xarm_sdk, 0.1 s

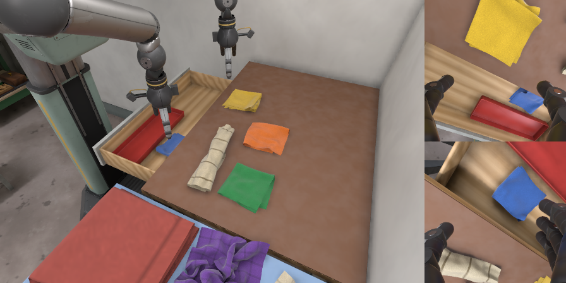R 393 -6 889, -1 3 -100, -70 72 3, 106, tips 0 -63 146, 23 61 147, 0 60 147, -23 61 147. L 473 322 952, 8 -2 -100, 43 -90 6, 106, tips 0 64 146, 23 -99 133, 0 -60 147, -23 -102 129. Base. Camera 844 -506 1429, -34 63 -70, 89 46 -2
right.set_servo_cartesian([392.5, -6.2, 888.7, 178.4, 0.7, -135.8])
right.set_gripper_position(712)
right.move_thumb(0.0, -63.4, 145.5)
right.move_index(23.0, 60.7, 146.9)
right.move_middle(0.0, 59.9, 147.0)
right.move_ring(-23.0, 61.3, 147.1)
left.set_servo_cartesian([472.8, 322.4, 952.4, 176.8, -3.8, 25.7])
left.set_gripper_position(714)
left.move_thumb(0.0, 63.6, 145.6)
left.move_index(23.0, -98.6, 132.7)
left.move_middle(0.0, -60.1, 146.9)
left.move_ring(-23.0, -102.0, 129.4)
base.move(0.0, 0.0, 0.0)

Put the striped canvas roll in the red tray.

right.set_servo_cartesian([419.8, -6.7, 892.9, 179.2, 0.1, -129.5])
right.set_gripper_position(609)
right.move_thumb(0.0, -57.0, 145.5)
right.move_index(23.0, 49.7, 146.9)
right.move_middle(0.0, 48.9, 147.0)
right.move_ring(-23.0, 50.8, 147.1)
left.set_servo_cartesian([504.6, 305.7, 946.9, 178.1, -7.0, 21.5])
left.set_gripper_position(611)
left.move_thumb(0.0, 57.1, 145.1)
left.move_index(23.0, -102.8, 128.6)
left.move_middle(0.0, -49.1, 146.9)
left.move_ring(-23.0, -101.9, 129.3)
